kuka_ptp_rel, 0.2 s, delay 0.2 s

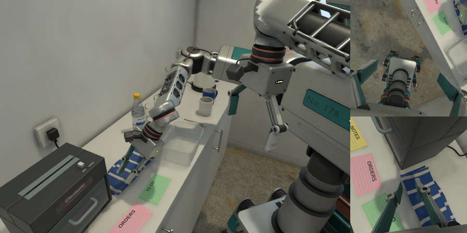R joints 102 36 -109 95 -136 73 16, 714 -221 81, 53 -1 -85, 46 -84 30, 34. L joints 125 9 -83 91 -101 124 -136, 418 -14 349, 0 0 -100, 0 -100 0, 144. Torso joints 253. Camera 745 336 656, -30 -80 -53, -94 33 3

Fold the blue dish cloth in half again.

R: PTP_REL {A1 -0.24, A2 -0.02, A3 0.23, A4 -0.55, A5 0.92, A6 -0.35, A7 -0.83}
